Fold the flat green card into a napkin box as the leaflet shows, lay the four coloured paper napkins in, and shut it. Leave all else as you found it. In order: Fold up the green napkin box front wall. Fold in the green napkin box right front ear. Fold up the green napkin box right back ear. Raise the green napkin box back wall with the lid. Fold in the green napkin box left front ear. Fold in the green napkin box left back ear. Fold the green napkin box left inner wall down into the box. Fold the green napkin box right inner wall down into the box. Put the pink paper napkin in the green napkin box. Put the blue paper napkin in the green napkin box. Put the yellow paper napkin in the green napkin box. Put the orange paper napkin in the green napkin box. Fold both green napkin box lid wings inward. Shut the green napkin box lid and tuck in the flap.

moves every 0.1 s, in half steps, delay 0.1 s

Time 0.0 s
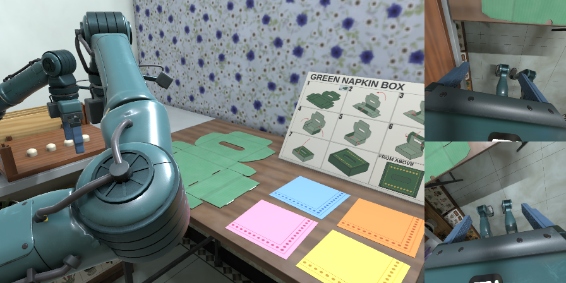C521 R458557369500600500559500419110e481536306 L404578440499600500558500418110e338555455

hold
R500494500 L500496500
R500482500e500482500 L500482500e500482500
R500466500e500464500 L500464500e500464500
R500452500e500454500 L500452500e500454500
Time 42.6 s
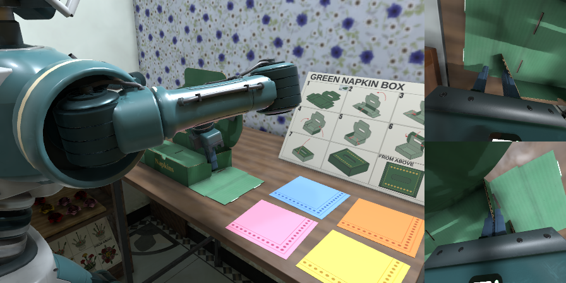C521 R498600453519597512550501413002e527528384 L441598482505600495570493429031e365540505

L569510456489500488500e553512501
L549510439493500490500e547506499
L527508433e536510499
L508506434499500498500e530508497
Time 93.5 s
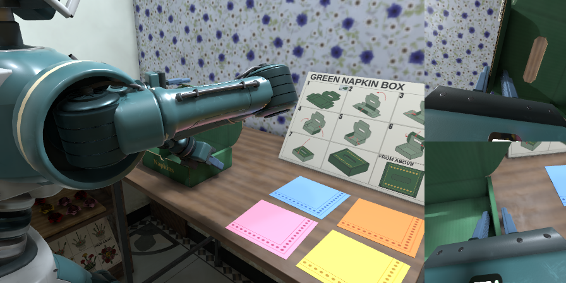C521 R502598450560564547571483432027e525530387 L481546482586498550501600502027e379538506

R501522502502504492500 L502502504498498501504
L499500503490498507500
L498498501484500516500
L496496497477500521500
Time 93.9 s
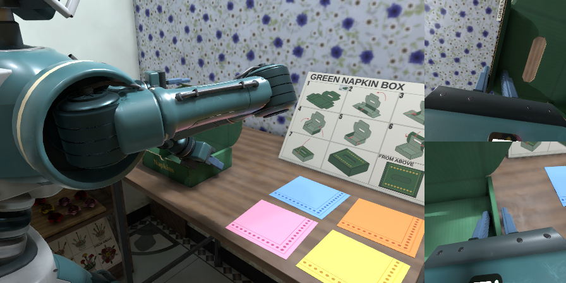C521 R501598450560565547571482432027e525530388 L480546482586502551499600499026e379537506

R501518502503504494503 L494492494473500526500e496450500
R502510499505504502500 L491486491471500527500
R503498496507506512504 L486480487471500527500
R502480492502508521500 L483474482471500527500
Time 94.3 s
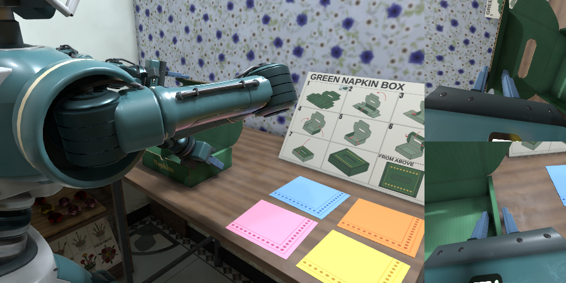C521 R501598450558566547572484432030e525529387 L479544481584525548482596481031e378528506

R501458490498506526526e517468456 L481470478471500527500
R501446488492504527500e515456453 L480472484472502529500
R500446487486504528500e514460454 L481474494472502529500
R505452479479502529500e509462454 L483474511471500527500
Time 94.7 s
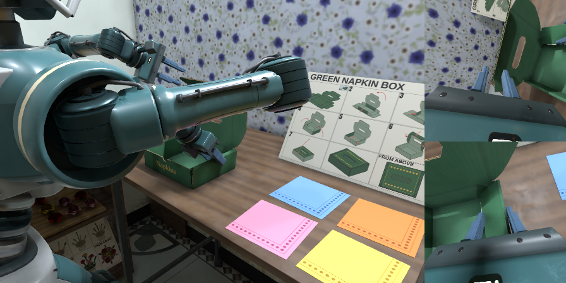C521 R501591448546577543571497430052e529524378 L475538477576551540463585462031e377518504

R511458469476500527500e510470451 L486472524471500527500
R517464456475500525500e512482443 L486472528471500527500
R522470445475500525500e511486437 L486472528471500527500
R528482426477498521500 L486476528471500527500
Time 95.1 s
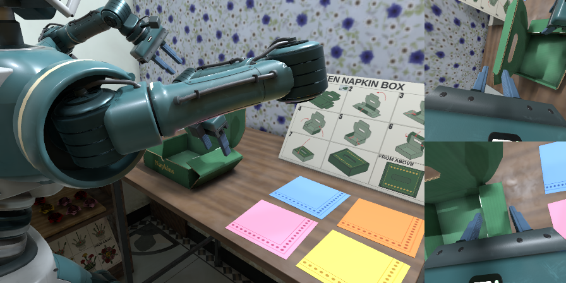C521 R502581441529591529571500430060e532518367 L472532481564572527448566446031e375513503

R535490408480498518500 L487480530470500525506
R537498400479496516500 L489502538469502523500
R539498399481496515500 L489526547468502520500
R538498398481496515500 L490546553466502516500
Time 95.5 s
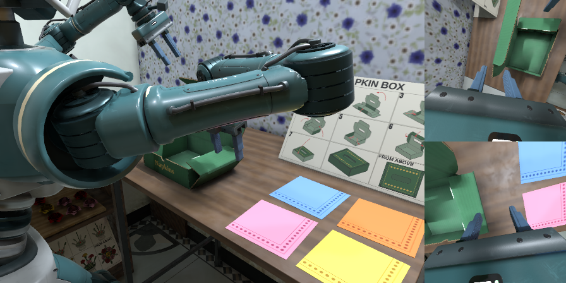C521 R509578423515598515573499431060e534518348 L469528488549587509438542434037e377512503

R537500400481498515500 L490550553466502516500
R535512408482498512500e485516422 L490552553466502516500e503526505
R530526425485498510500 L492550552467502515500
R516544455489498506500 L491542546473502513500
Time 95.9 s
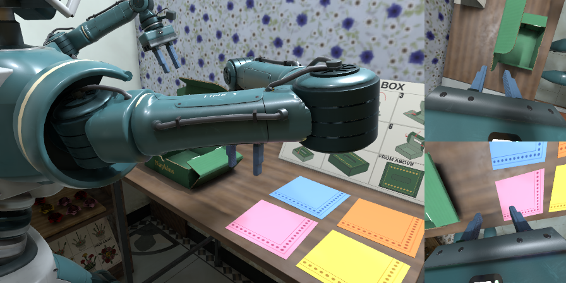C521 R517578403504600503575499433060e531522328 L467538499538591485433516428037e377518504

R507552483 L494534535476502511500
R501536497 L497518520
L499506507496500502500
R499502498
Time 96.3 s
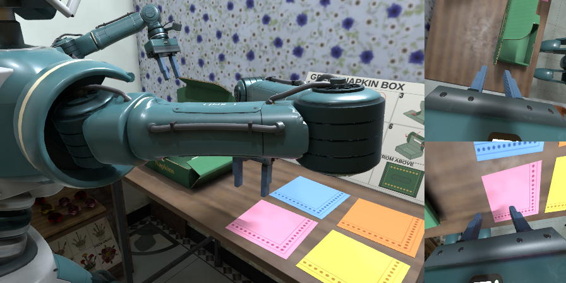C521 R519587397501600499575498434060e531526324 L465545507531590469431498428037e381522505

hold
hold
hold
L499500498
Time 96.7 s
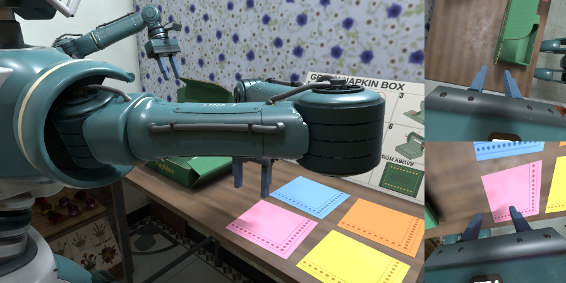C521 R519587397502600499575498434060e531526324 L465545507531590469431498427037e381522505

R499498498
hold
R500500500
L500502500
hold
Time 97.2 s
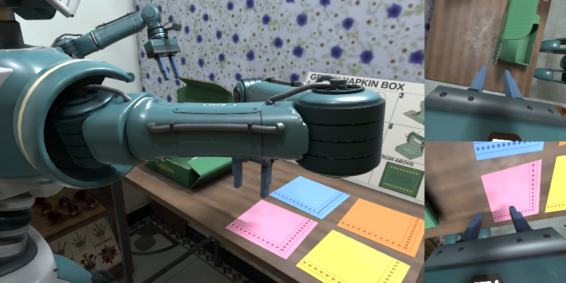C521 R519587397502600499575498434060e531526324 L465545507531590469431498427037e381522505

R501496518505502502497 L495500496501496502497
R503490548514502504500 L489500488501486506500
R505484577520504507500 L482500480500476509500
R509478597525506509500e511488546 L479502475501470511500
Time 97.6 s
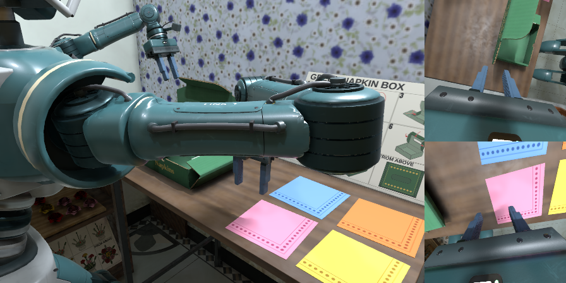C521 R519586399501600501575500433057e531526326 L465545506531590470433498426034e379522505

R504478607528506510500 L478502471500468513500
R495478608531506511500 L478502471501468515500
R477484601533508511500 L478506471502466512500
R458492591535508510500 L483512473502466508500
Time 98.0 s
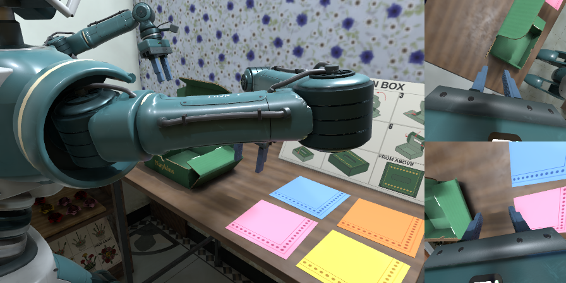C521 R520581423493597522571521433057e534524336 L459545500528594478454493411034e374521505

R447498574534506509500e503508523 L488520474503464505500e478494498
R449500557529504507500 L494528476504464503500e483494498
R464500538519502506500 L495532478505466502500
R482502517 L495534478504466500500
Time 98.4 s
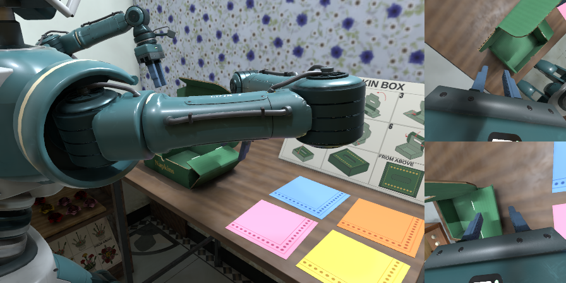C521 R510580439488589544566540436057e535526342 L457549494528595488479494402034e370519504

R495500503503500501500 L496534480504464500500
L496534480504464500500
L498534479506464499500
L498536479505464497500
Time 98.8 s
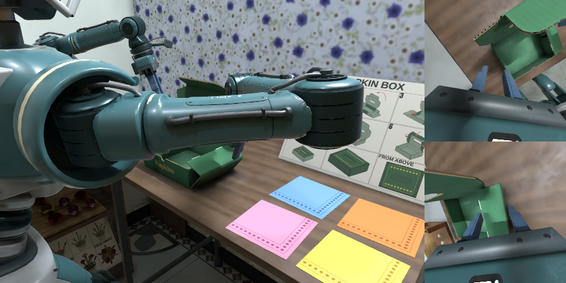C521 R508580441487587548565544438057e535527343 L456556490529596499502498400034e368520504

L500538479504466495500
L503538485505466493500
L509540488508466489500
L512542489509468486500e514504501
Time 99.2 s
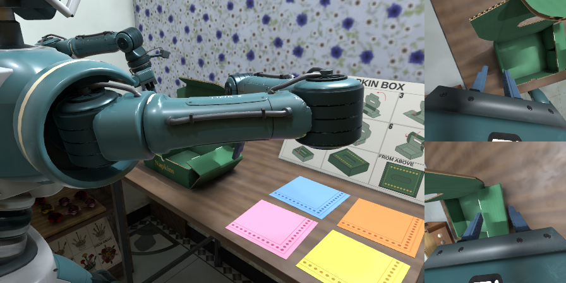C521 R508580441487587548565544438057e535527343 L456565485531594512531502405034e369522505

L514542492509470484500
L517540493508470482500
L517540493508470482500
L517540493510472481500
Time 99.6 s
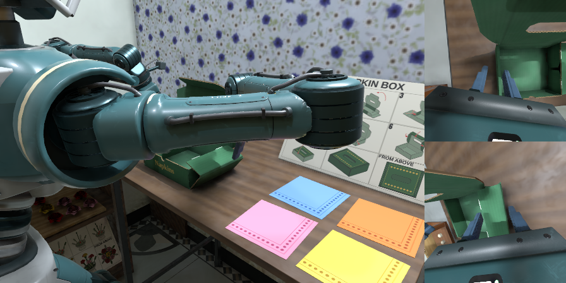C521 R508580441487587548565544438057e535527343 L458573484536590525550504414034e372524505

L515536494508474482500
L512530493506478485500
L509520495504486491500
L502508499503494496500
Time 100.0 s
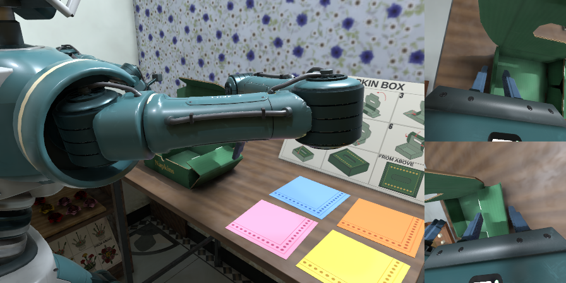C521 R508580441487587548565544438057e535527343 L462581482542582539568500427034e379529506

L500502500
hold
L500500500500500500500
R501506502503502501500 L502516504505500497497
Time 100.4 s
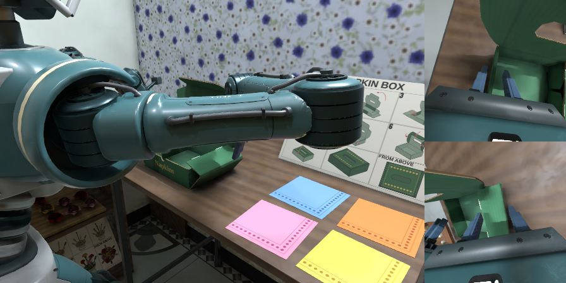C521 R508580441487587548565544438057e535527343 L462582482542581541570500429034e381530506

R499516503506502503500 L505542509513500491500
R497524504509502504500e500510491 L507562510518500488492e513538500
R497524504511502503500e500516491 L507568510522500486500e517544498
R497522504511504503500 L507560510521500484500e515548494
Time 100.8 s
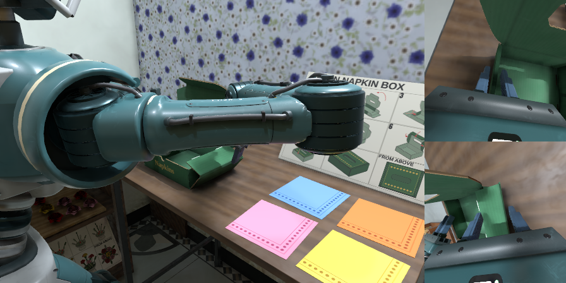C521 R508584442486584552563548439057e535528342 L464592484547574549570503429024e382535505

R497524504509504504500 L506548506517500486500e512544493
R491520509506502503500 L503530505513500491500e512528493
R484512516 L501518502507500496500
R480508522498500496500
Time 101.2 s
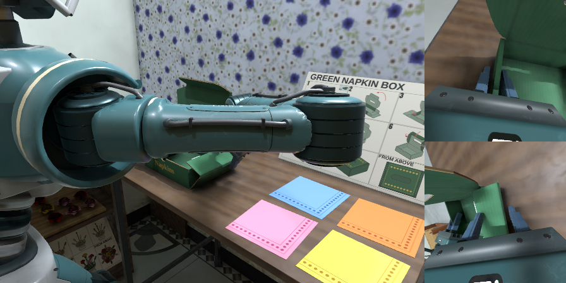C521 R506588443486581557561553441057e535532341 L465598485553563557571505429024e385543505

R483504518495502491500 L498520501
R489500513494502489497
R491500512493502488500
R491500512492502486500
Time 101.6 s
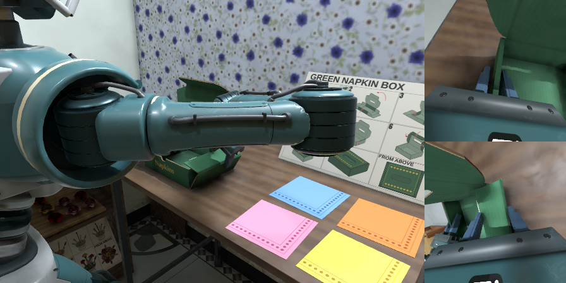C521 R503589447491583555563547438054e535531347 L465599485552564556570504429024e385542505

R491500512490502482500
R492502511489502483497
R492502511489502483500
R492502511489502483497
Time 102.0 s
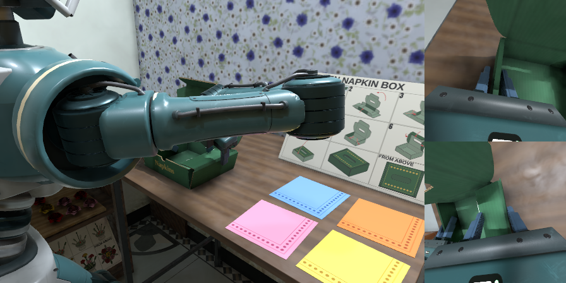C521 R501589449503587548567534434051e535529356 L465599485552564556570504429024e385542505

R492504511490500481500e492482548
R493506508490500481500e488482550
R495506507490502481500e487484548
R497510506490502478493e485486549
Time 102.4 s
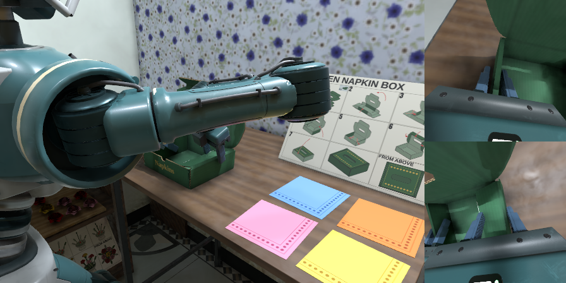C521 R499590450516590541570519431049e533525366 L465599485552564556570504429024e385542505

R499516503489500472500
R500518500489500472493
R504520498494500476500
R502522499499500482490
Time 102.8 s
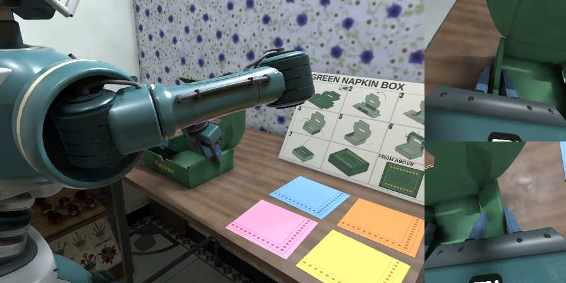C521 R500592450535587534571499430037e529523377 L465599485552564556570504429024e385542505

R503524496503500485500
R500526496502498487494
R502524495501498488497
R500518496501498488490
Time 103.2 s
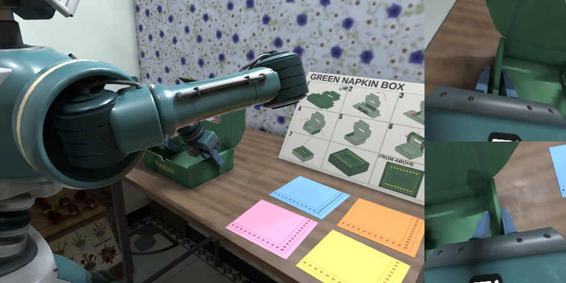C521 R501595449545582536571492430026e528524381 L465599485552564556570504429024e384542505

R501512497501498488493
R503508496500498491490
R497508499500498496490
R497506499501498497490
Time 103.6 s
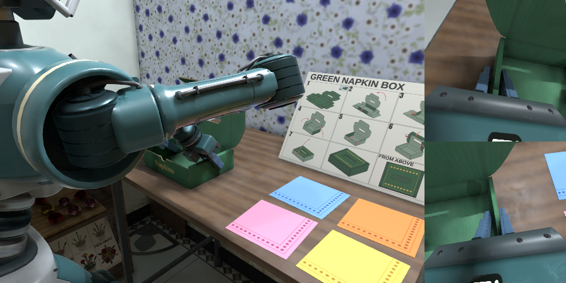C521 R502596448551578537571487430019e527525383 L465599485552564556570504429024e384542505

R494504501500498500493
R494502501498500501493
R495500503498500501494
R495500503497500499494
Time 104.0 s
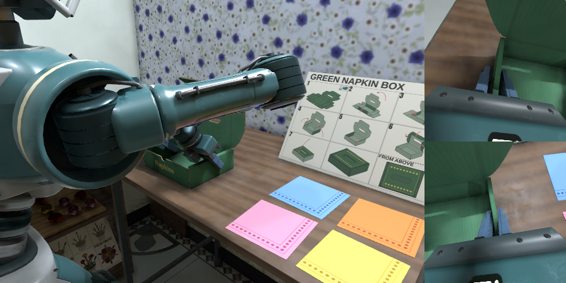C521 R502596447552577538571487430012e527525383 L465599485552564556570504429024e384542505

R495502503497500499494
hold
hold
R496512500506496490505e492502515
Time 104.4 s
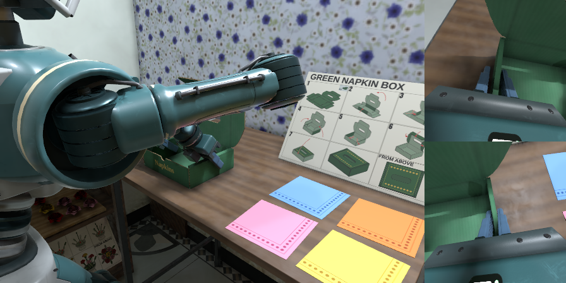C521 R502596447551577538570488430011e527525382 L465599485552564556570504429024e384542505

R497518499513496482500
R496518502515496481505
R496520502510498485505
R496522502506498490500
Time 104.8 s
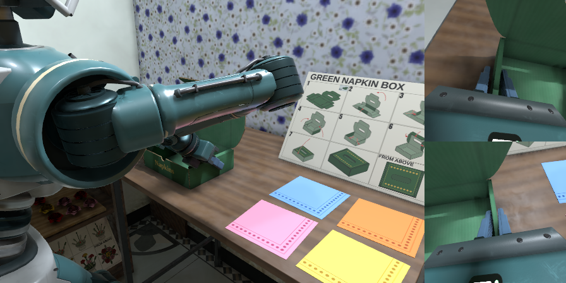C521 R503596448558566547571488430013e526526384 L465599485553564556570504429024e384542505

R495522503502498492505
R495522503502498495500
hold
hold
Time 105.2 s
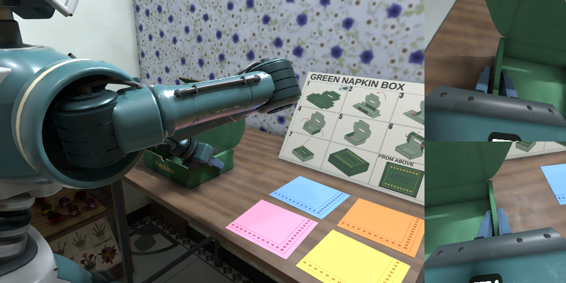C521 R503597448560563549570487430013e526527386 L465599485553564556570504429024e384542505

R497522506498498496507
R499522507497498495500
R500522509496498493500
hold
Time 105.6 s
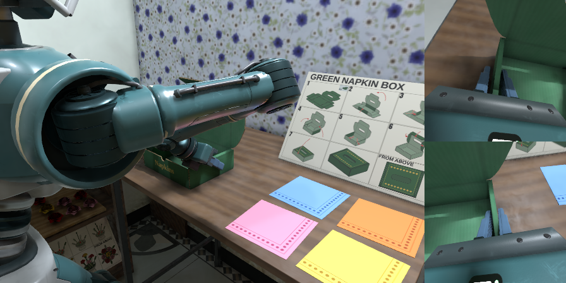C521 R503597448561563548570485431014e526527386 L465599485553564556570504429024e384542505

R497522506499500498507
R493522504500500500500
hold
hold
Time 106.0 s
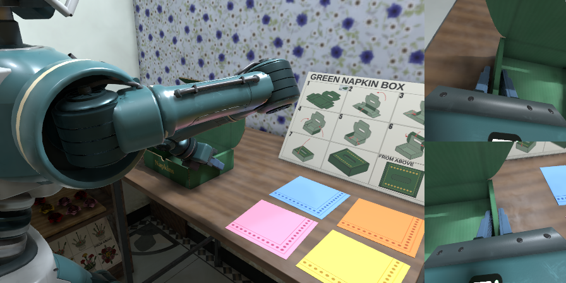C521 R503597448561563548570485431015e525527386 L465599485552564556570504429024e384542505

hold
R493520504501500497513
R493522504
hold
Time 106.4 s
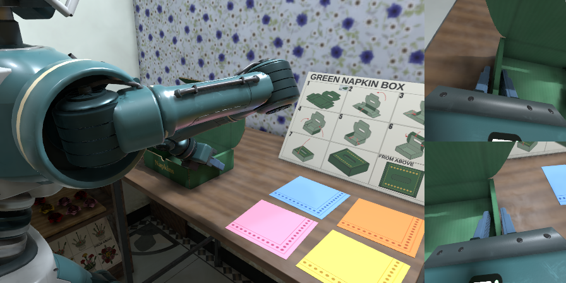C521 R502597448560563548571485431028e525528387 L465599485553564556570504429024e384542505

R497518504
R497518504500502496500
R497520504499502494500
R497520504500502491500
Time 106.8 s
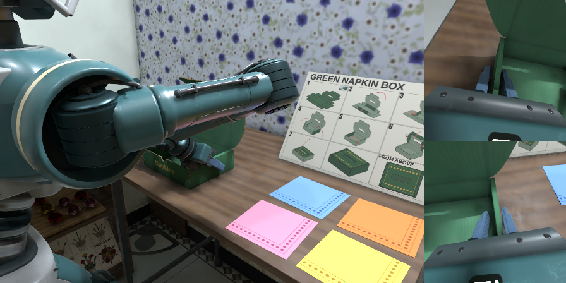C521 R502598448560564548571484432028e525528387 L465599485552564556570504429024e384542505

hold
hold
R500518500501502497500
R500510500502504504500e497502504
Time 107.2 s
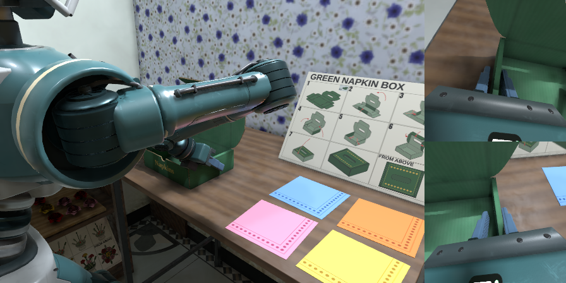C521 R502598448561563548571482432028e524528388 L465599485552564556570504429024e384542505

R501502497504504512505
R500490496505504518500
R501480493502504521500
R500480496499502519500
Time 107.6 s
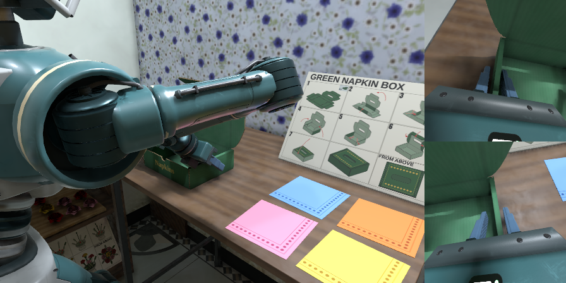C521 R501596448555569547571491431034e526526384 L465599485552564556570504429024e384542505

R498484496495502516500
hold
hold
hold
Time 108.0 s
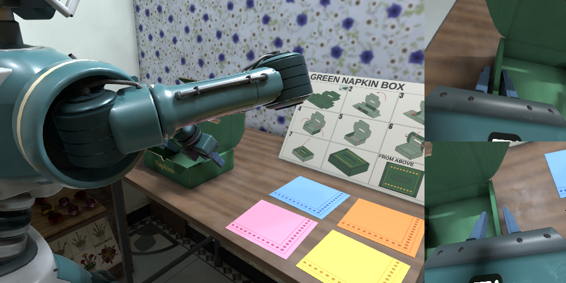C521 R501593447548575545571496430034e529524379 L465599485552564556570504429024e384542505

R501502502
hold
R501502502
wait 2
R499476498495500512526 L496500502496498505510
R499452494490500519500 L495480498487498509500
R504446482483500523500e507456455 L493448495482500512500
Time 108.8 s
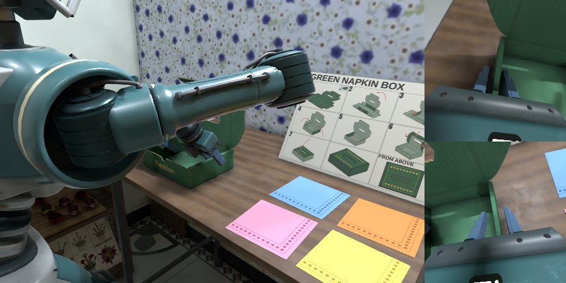C521 R501590447544579543571498430042e529523377 L464599485549569553571504429033e384542505

R508456473478500526500e505460454 L489430492476504518500
R514464463475500525500 L488430495479512520500
R519470451473500526500 L487436500484520520500
R526480431474500523500 L484440504485526519500
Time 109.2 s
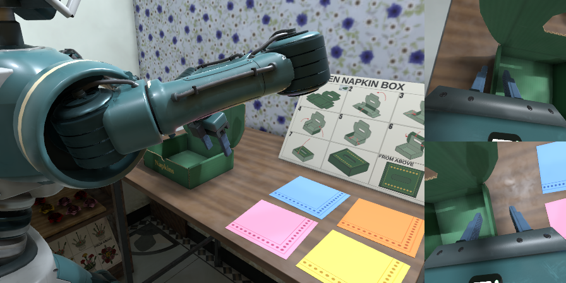C521 R502581441531590531572500430060e531515367 L462587484543580541567502426034e379532506

R534490411476498520500 L482444505488528520500
R539496399480496518500 L482448505490528519500e470466496
R540498397480498518500 L483448507490528519500e477468495
R540498397479498516500 L484448509492530518500e479472495
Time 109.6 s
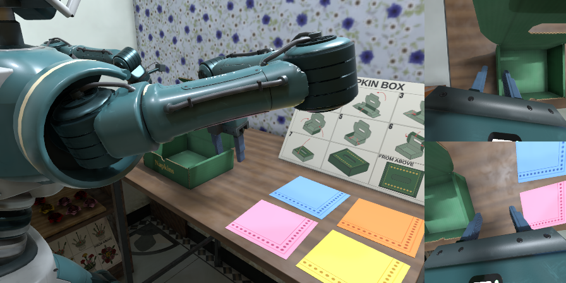C521 R510578421514598515573500432060e533516348 L458573485536590524549503413034e371524505

R537500400481496515500 L485450510491532516503
R534512407482496512500 L489452513491532514500
R530526420483498511500 L492456515494534510500
R518544454489500506500 L499462519494536506500
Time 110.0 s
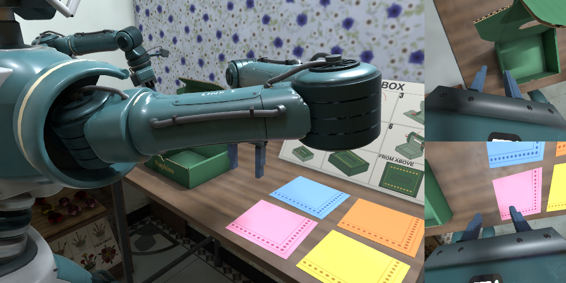C521 R518579401503600502575499434060e531521328 L455562487530595510527501404037e368519504

R507554483 L502466521495536503500
R501538497 L505468522494534501500
R500514500 L504466520494536501500
R500502500500500500500 L504466520496536500500
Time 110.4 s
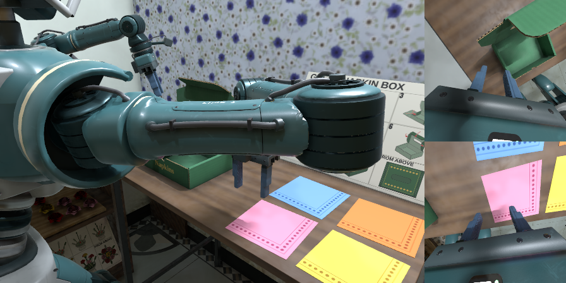C521 R519587397502600499575498434060e530525324 L456554492529596497501497400037e367518504

L505468522496536500500
L505470522496536500500
L507470521496536497500
L511478521497534495500e518494499
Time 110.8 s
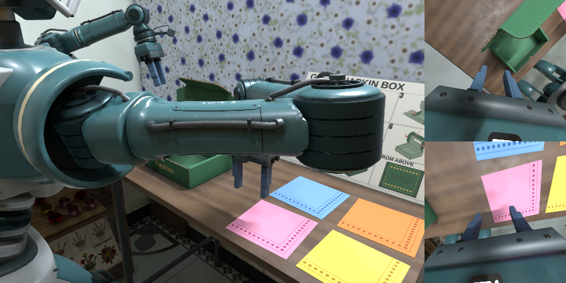C521 R519587397501600499575498434060e530525324 L457547496527595486474493404037e370518504

L518488520498534492500
L522496520499534489500
L525502521501534488500
L527504520500534487500
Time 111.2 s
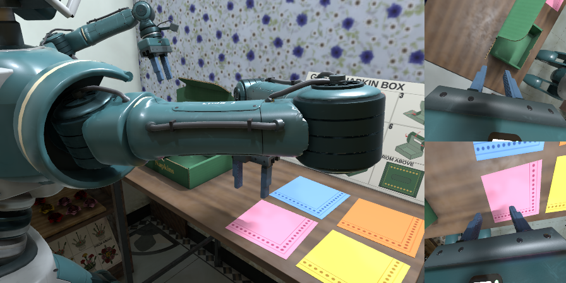C521 R519587397501600499575498434060e530525324 L461544501529593477450494414037e374518504

L526502518500532487500
L522502515501528488500
L517502514501520490500
L510502506502512495500
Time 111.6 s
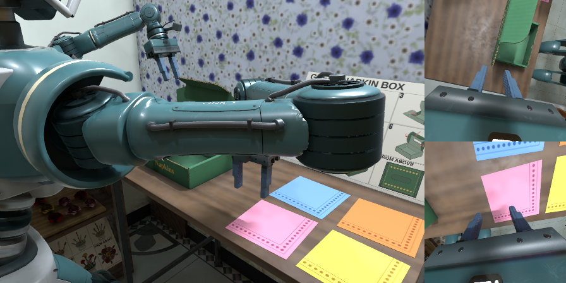C521 R519587397501600499575498434060e530525324 L465545504530591470433498426037e380521505

L504500503
L500500500500500500500
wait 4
R500498500
hold
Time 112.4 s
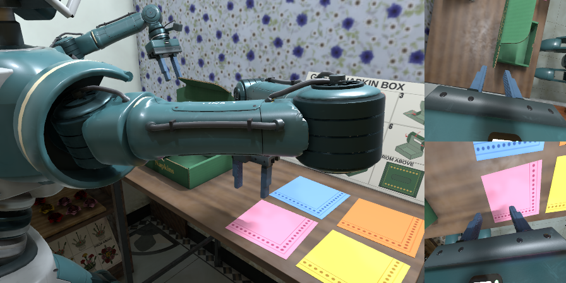C521 R519587397501600499575498434060e530525324 L467545505531590469429500430037e381521505

hold
hold
R500526500e501498506
R501550502
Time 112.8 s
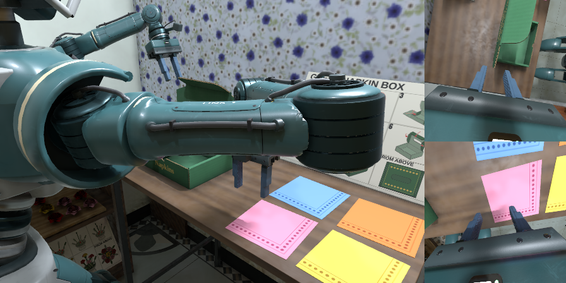C521 R519587397502600499575498434060e530525324 L466545505531590469429500429037e381521505

R504560503
R504558503
R503550501
R500540500500500500491
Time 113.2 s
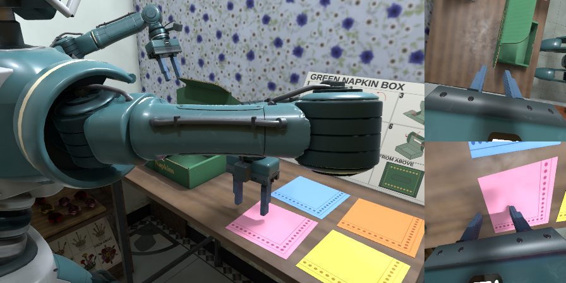C521 R520599397501600499575498434060e531527326 L467545505531590469429500429037e381521505

R499524498
R500508500500500500487
hold
R501504497500500500490
